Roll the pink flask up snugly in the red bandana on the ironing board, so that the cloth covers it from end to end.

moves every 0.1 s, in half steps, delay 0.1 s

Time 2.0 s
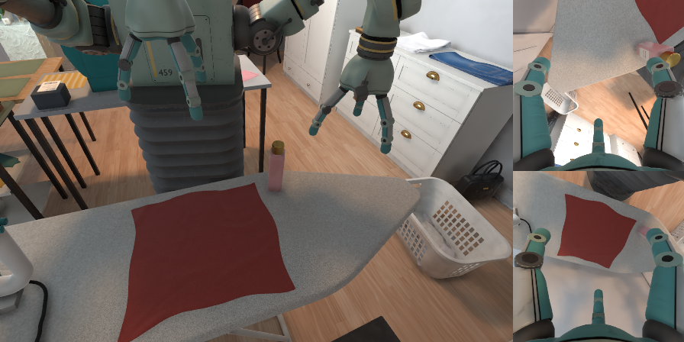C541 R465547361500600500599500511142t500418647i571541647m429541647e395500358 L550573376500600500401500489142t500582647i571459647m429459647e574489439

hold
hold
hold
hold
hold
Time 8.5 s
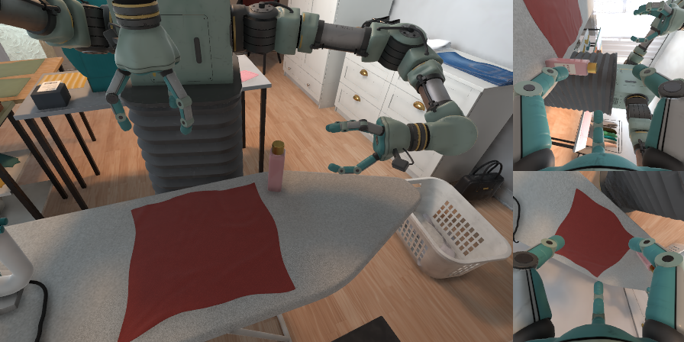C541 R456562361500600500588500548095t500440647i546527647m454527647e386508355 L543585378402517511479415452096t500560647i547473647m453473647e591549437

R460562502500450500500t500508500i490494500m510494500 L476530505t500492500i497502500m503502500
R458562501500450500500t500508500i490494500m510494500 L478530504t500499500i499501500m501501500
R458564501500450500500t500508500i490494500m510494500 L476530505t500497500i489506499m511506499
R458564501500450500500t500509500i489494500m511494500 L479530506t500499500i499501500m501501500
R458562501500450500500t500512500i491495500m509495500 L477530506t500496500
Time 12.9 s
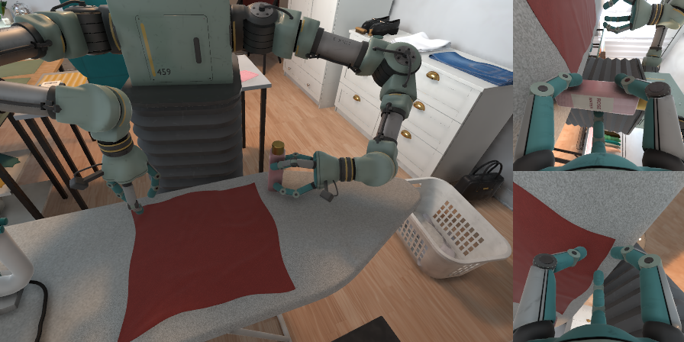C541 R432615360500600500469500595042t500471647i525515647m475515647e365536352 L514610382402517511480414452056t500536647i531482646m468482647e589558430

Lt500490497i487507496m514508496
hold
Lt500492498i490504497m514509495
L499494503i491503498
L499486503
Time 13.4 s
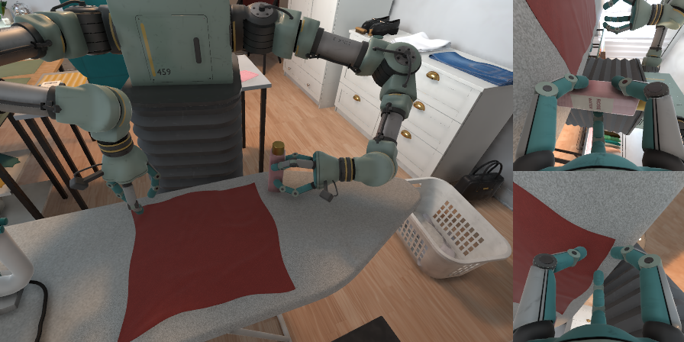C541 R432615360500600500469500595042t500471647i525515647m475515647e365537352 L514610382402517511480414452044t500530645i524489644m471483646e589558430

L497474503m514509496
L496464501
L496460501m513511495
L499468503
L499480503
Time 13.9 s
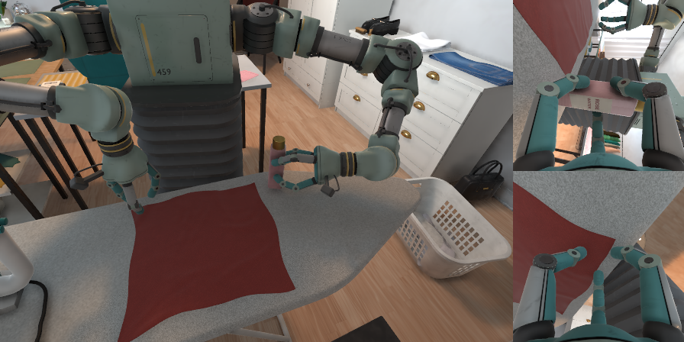C541 R432615360500600500469500595042t500471647i525515647m475515647e365536352 L514605382402517511480414453043t500528645i523490644m471481646e590556432

Li492499498m513512495
hold
hold
L492496495502500493500e498492490
L482494487503498484500e499484485
L472492476503496473500
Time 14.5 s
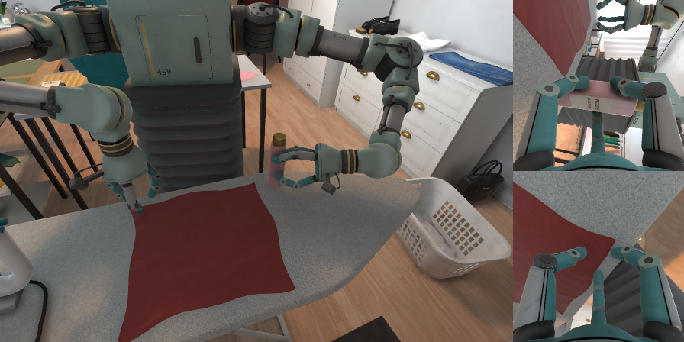C541 R432615360500600500469500595042t500471647i525515647m475515647e365536352 L514604381402518511479415452043t500528645i523490644m471481646e590555432

L462490467503492463500t500495499i491499497m512513495
L458488460503490456500
L454486455503490452500
L454486455503490452500i494501498m514509495
L454488455505488451500
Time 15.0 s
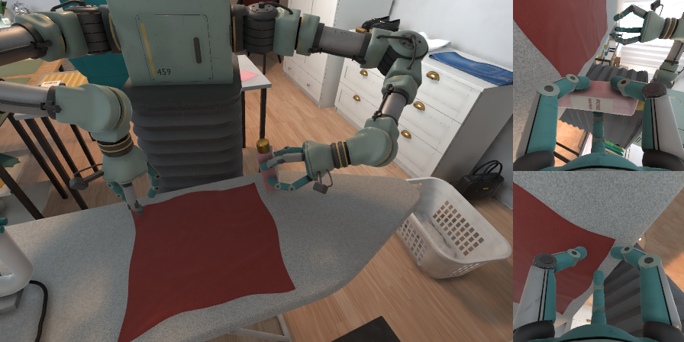C541 R432615360500600500469500595042t500471647i525515647m475515647e365536352 L507603374410543508460424449042t500529645i522490644m470482646e589550427

L454488455506488453500
L453490454504488454500i494500499m512510496
L453492454504488454500t500496499i494499499m511510496
L451496454503488452500t500497499e453434402
L453500454505488451500i494498499m510510497
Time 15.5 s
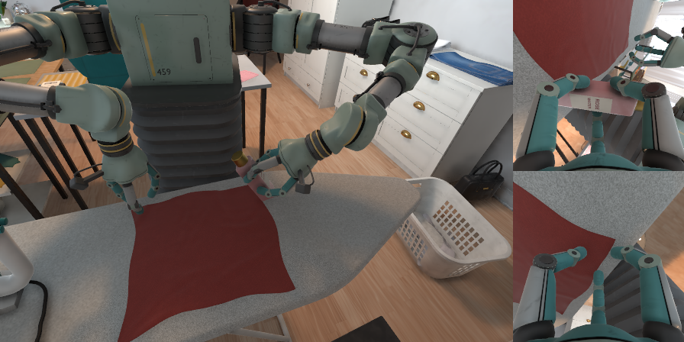C541 R432615360500600500469500595042t500471647i525515647m475515647e365536352 L499603365428569503442442443043t500528645i523490644m471481646e584541413

L453502454505488451500t500497499i495498499m509509497
L455504453505488451500t500498499
L455506453503488452500i496498499
L455510453503490452500m509509497
L453514454503490452500t500497499
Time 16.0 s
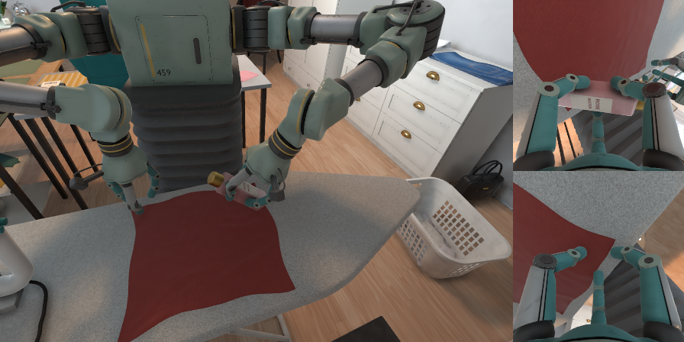C541 R432615360500600500469500595042t500471647i525515647m475515647e365537352 L491605355453589502431465437043t500529645i523490645m470481647e569527392

L452516452503490452500t500496499i495499498m511509496
L452518452503488452500t500495499m513508496
L454522451503488452500i495500499
L457522452503488452500i495500499
L457524452503490452500t500496499i495499499m511509496
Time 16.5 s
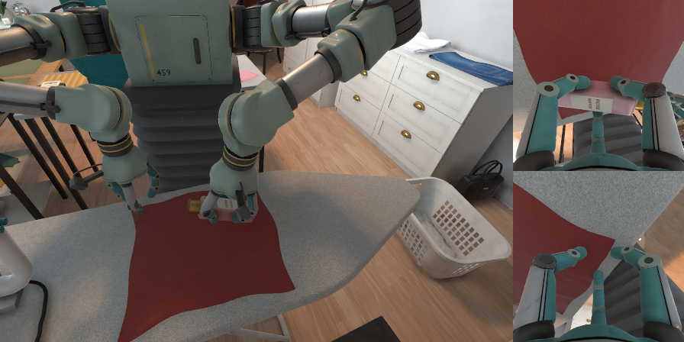C541 R432615360500600500469500595042t500471647i525515647m475515647e365537352 L484609346481598502428488431043t500529645i523490644m471481647e549519377

L457524452504490454500t500497499i496498499m510509497
R501498502 L459532458504492458500t500498499i497498499m509508497
L466538466504492464500t500499499i498497499m508507497
L478540481502494476500i498497500m508506497
L490536491i498498500m507505498
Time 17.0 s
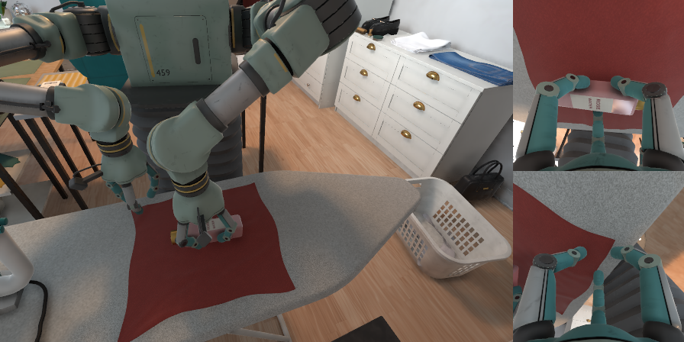C541 R431615360500600500469500595042t500471647i525515647m475515647e365537352 L476617336513599505433513427044t500530645i523490644m470482647e517520364

L497524499t500499500i499499500m502502499
Lt500501500i501500500m499499500
Lt500502500i502499500m498499500
Lt500503500i503498500m498498500
Lt500504500i504497500m497498500
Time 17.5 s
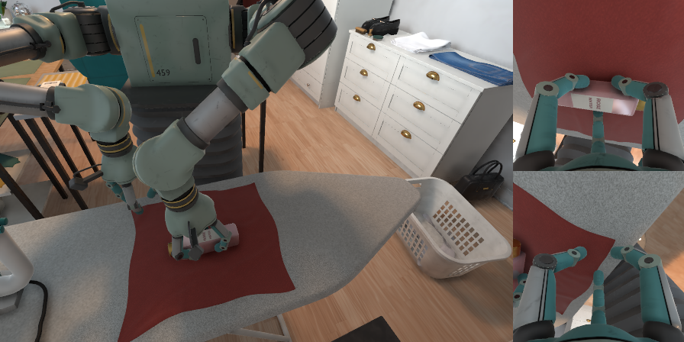C541 R432615360500600500469500595042t500471647i525515647m475515647e365537352 L475621335517598505435515426047t500531645i525490644m468481647e514522363

Lt500512501i512491502m491495500
Li511491502m494497500
Lt500508501i509492502
hold
hold
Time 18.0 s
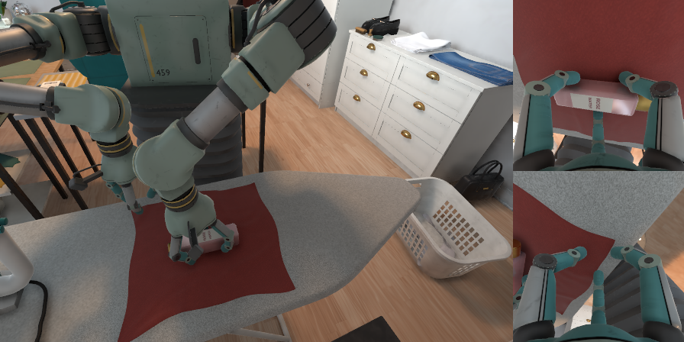C541 R432615360500600500469500595042t500471647i525515647m475515647e365537352 L475621335517598505435515426070t500543647i537480646m462477647e514522363

Lt500501500i501499500m500501500
Li501499500
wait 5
L505498502
hold
hold
hold
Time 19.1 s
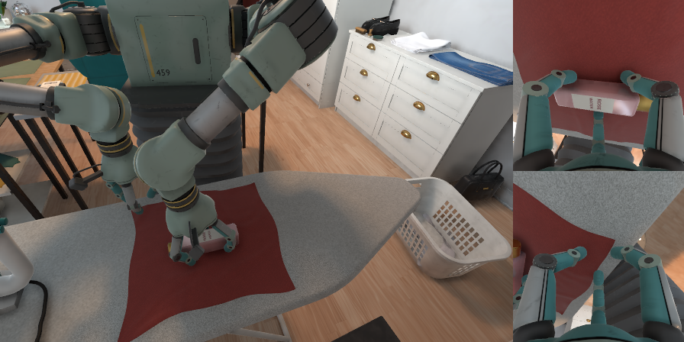C541 R432615360500600500469500595042t500471647i525515647m475515647e365537352 L475621335517598505435515426073t500545647i539478647m461478647e515522363

hold
R501506502 L499482503
R501514502 L496464501t500496500i496502500m504502500
R501522504 L493436505498498501500t500488500i489506500m511506500
R501526504 L494420513498492501500t500488500m511506500
R501526504 L503434531497478503500m507504500
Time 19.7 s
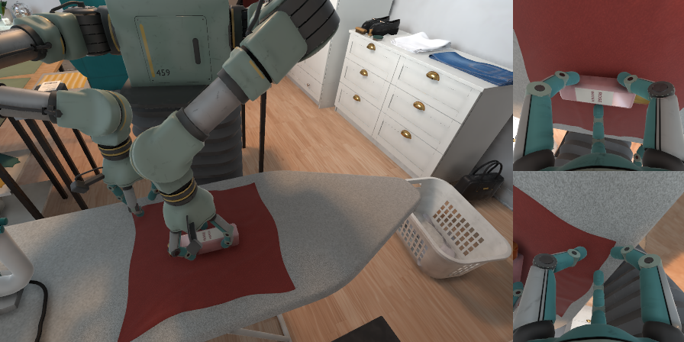C541 R432617360500600501469500595042t500471647i525515647m475515647e365538352 L475615335516599505435515426059t500537647i533481647m467481647e515520364

R501524504 L517462551495466504500t500495499i494503498m506503498
R501520502 L527492567496456506500t500497500i497502500m503502500e551480517
R501516502 L533504573494452507500t500497499i496502499m504503499e555490516
R501514502 L534510575494452507500t500493498i492505497m509505497
R501510502 L535510577494452507500t500498500i498501500m502501500
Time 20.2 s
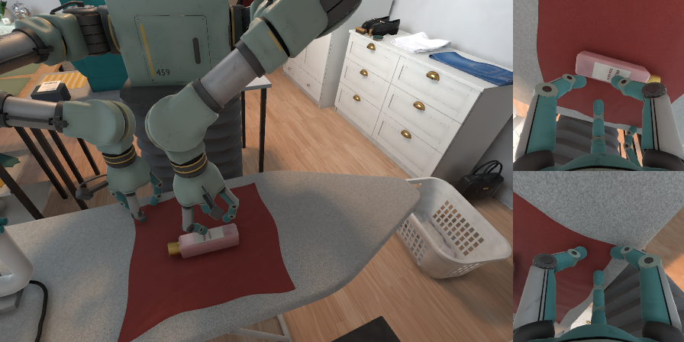C541 R432622360500600501469500595042t500471647i525515647m475515647e366541352 L478610345512599505454510412042t500529646i525486646m475486646e522512368

L533510577496452506500t500496499i495503498m505503498
R501502502 L533510577496450506500t500503501i504498502m496498502
L532510575495450504500
L532510575493450505500
L532510575493450505500e568526522
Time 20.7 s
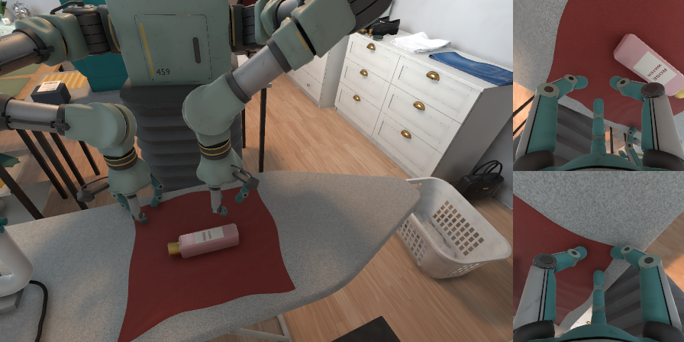C541 R432623360500600500469500595042t500471647i525515647m475515647e366542352 L484612360507600504485505401040t500529646i524486646m476486646e534512372

L532512575494450507500e573536524
L533512577494450507500e571540525
Ri500499500 L532510574494452507500
Rm500499500 L529508566495458504500
L523506556497464503500
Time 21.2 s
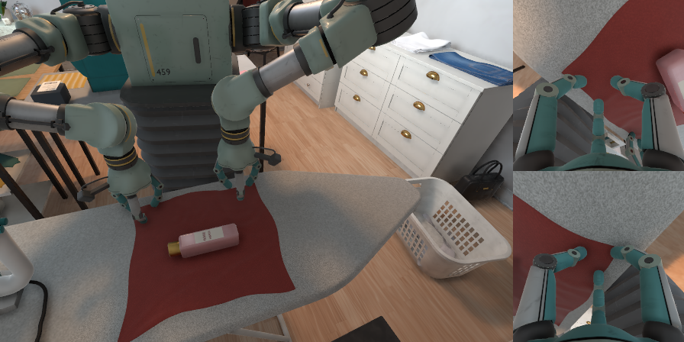C541 R432623360500600500469500595042t500471647i525515647m475515647e366542352 L491615375501600501521501402041t500529646i525486647m476486647e549518378

Rt500499500 L514504537
Rt500499499 L508502521498488501500
Rm499500500
hold
hold
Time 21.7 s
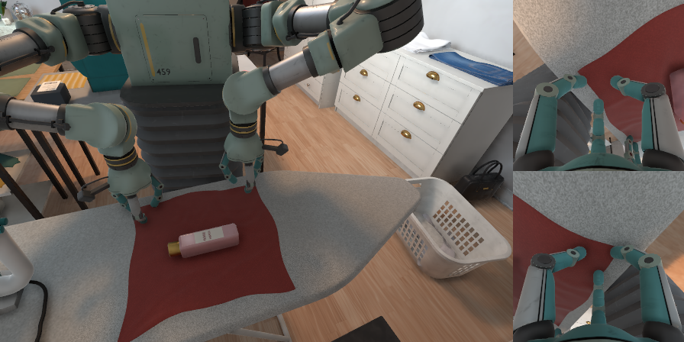C541 R432623360500600501469499595042t500470646i525514647m475514647e366542352 L493616380500600500531500405041t500529646i525486647m476486647e553520379

Rt500501501
L499502503
L499510503
L499522503
L501534504e508546493
Ri499500499 L501538504e511554494
L501534504
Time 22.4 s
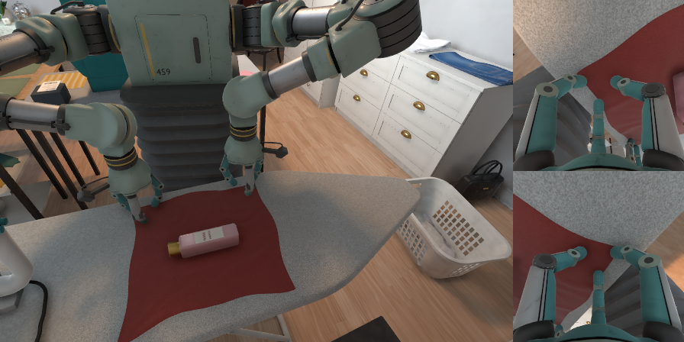C541 R432623360500600500469500595042t500471647i525514647m475514647e366542352 L493620380500600500531500405041t500529646i525486647m476486647e553526378

L501524502
Ri501500500 L499512503
R501500502t500506500i497498501m504498500 L498504501500500500500t500496500i496502500m504503500
R504500500 L495502498m504502500
R511500500t500506499m504498500 L493502492t500496500m504502500
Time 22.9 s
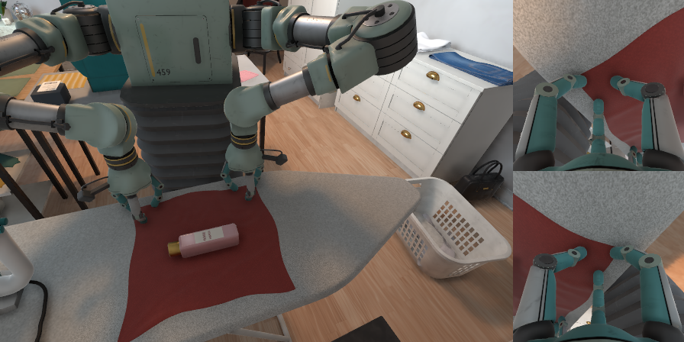C541 R432623360500600500469500595040t500472647i524514646m475514647e366543352 L493623380500600500531500405040t500528646i525486646m476486646e554529378

R513500500t500506500i495497500m504497500 L492502490t500496500i495502500m504503500
R514500497t500505500m504497500 L491502488t500496500m504503500
R514500497t500505500i495497500m504498500 L491502488t500496500i496502500m503503500
R514500497t500505500i495497500m505498500 L491502486t500496500i495503500m503503500
R514500497t500505500i495497500m504498500 L491502486t500496500i500501500m503503500
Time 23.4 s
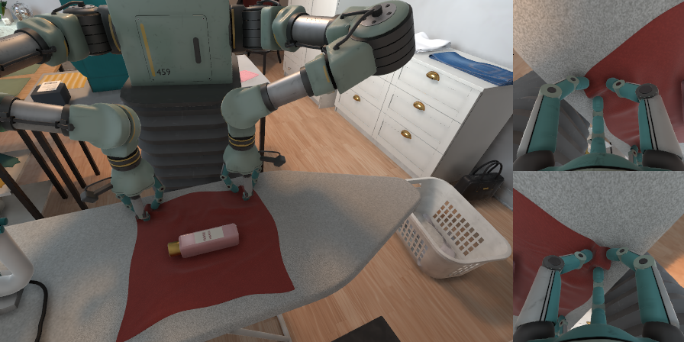C541 R434623360500600500469500595025t500482647i519511647m481510647e368543351 L492623378501600500531500405028t500521646i521487647m482489646e552529377

R514500497t500505500i495497500m504497500 L489502487t500496500m503503500
R514500497t500505500i495497500m504497500 L489502489t500496501i501500500m504502501
R512500498t500505500i495497500m504497500 L490502491t500496500m503502500
Rt500505500i495497500m505497500 Lt500495500m504503500
Rt500505500i495497500m505497500 Lt500495500m503503500
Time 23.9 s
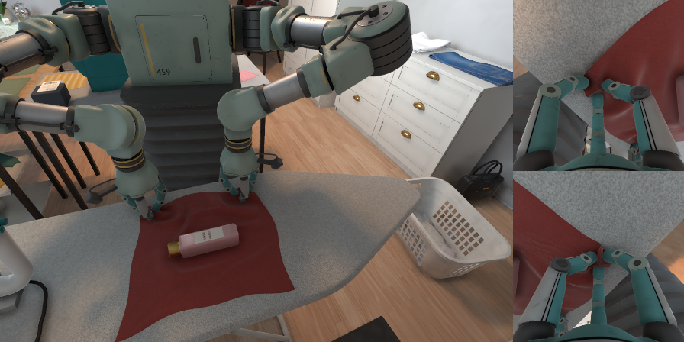C541 R436623359500600500469500595011t500489647i513507647m488507647e370543351 L491623376501600500531500405021t500515647i522487647m488492646e551529376

R503500501t500506500i495497500m505497500 Lt500495500i499501500m504503500
Rt500506499i495497499m505497499 Lt500495500m504503500
Rt500503499i494497499m506496499 Lt500495500m504503500
R501498502t500504498i496498498m504497498 L499498498t500495500i499501500m504503500
R502488499t500509496i491494495m509494495 L499490498t500494500m500501500
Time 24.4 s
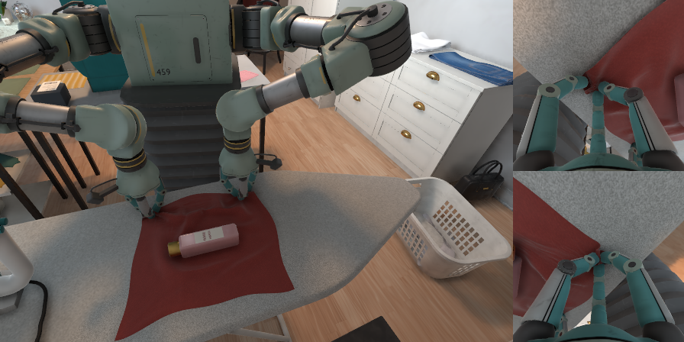C541 R437623359500600500469500595003t500493648i509506648m491506648e371543350 L490623376501600500531500405013t500508647i523487647m492494647e550529375

R503474497t500513493i486492491m514491491 L500474496t500495497i494503498m506505496
R506456493t500515492i483490489m517489489 L499456492t500490494i488507495m512509492
R507448495 L499446492t500487492i484509493m517513489
R505450496 L497450493i489507495m516512490
R504462499 L499464496i494504497
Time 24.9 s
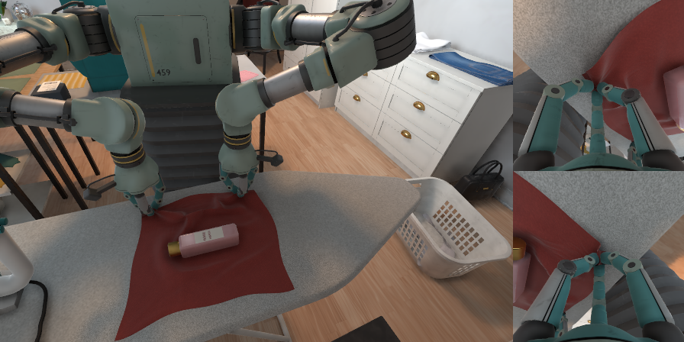C541 R438617357500600500469500595002t500494648i508506648m492506648e371538351 L490617374500600500531500405002t500506647i511494642m493493647e551524377

hold
hold
R500496500
hold
hold
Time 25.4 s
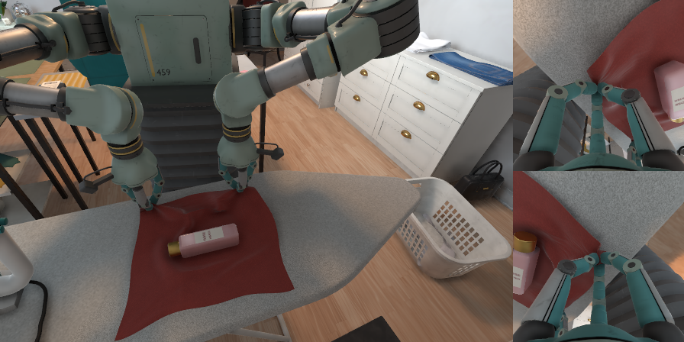C541 R438614357500600500469500595002t500494648i508506648m492506648e371536351 L490614373500600500531500405002t500506647i510495642m493493647e552522378

hold
hold
hold
L497498503
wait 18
R500496500 L500496500
R504484492 L503484490e500484504
R507470478 L507468478
